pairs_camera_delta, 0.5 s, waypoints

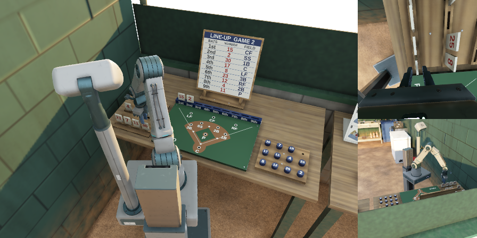R -204 4 1534, 6 70 72, 41 -67 62, 26. Base. Camera 1990, -5 -70 -71

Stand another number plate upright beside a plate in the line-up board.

position x=-1 y=+8 z=+7 rotation rx=-0.1 ry=-0.1 rz=+0.1 | base forward=+0 left=+0 turn_left=+0.0
